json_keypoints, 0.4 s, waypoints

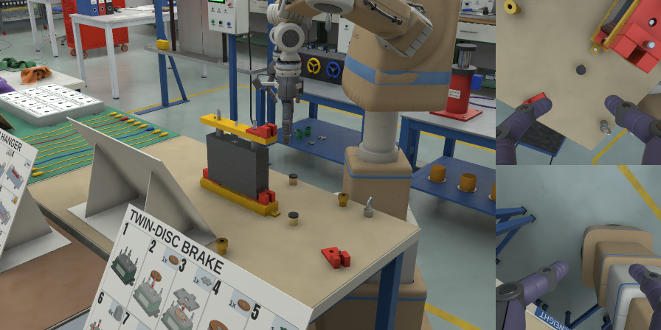R 303 -347 946, 0 0 -100, -100 0 0, 64, tips 0 -19 146, 0 62 147. L 291 302 1054, -1 4 -100, -10 -99 -4, 55, tips 0 36 146, 0 -36 147. Base. Camera 324 1530 1510, 5 -91 -40, -100 -5 -1
{"right": {"points": [303.2, -347.4, 1065.9, 344.8, -347.3, 945.7, 260.6, -347.3, 946.1], "thumb": [0.0, -18.8, 146.4], "index": [0.0, 62.1, 146.9]}, "left": {"points": [292.3, 297.0, 1173.8, 287.4, 264.8, 1052.3, 294.8, 339.7, 1055.6], "thumb": [0.0, 36.0, 146.1], "index": [0.0, -35.8, 147.0]}, "base": [0.0, 0.0, 0.000]}

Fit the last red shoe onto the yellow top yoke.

{"right": {"points": [303.4, -347.8, 1065.8, 345.0, -347.7, 945.6, 260.7, -347.6, 946.0], "thumb": [0.0, -19.0, 145.6], "index": [0.0, 62.0, 146.9]}, "left": {"points": [264.3, 334.5, 1124.5, 278.3, 313.5, 1001.3, 242.7, 379.3, 1009.0], "thumb": [0.0, 36.0, 146.2], "index": [0.0, -35.7, 147.1]}, "base": [-0.1, 0.0, 0.000]}
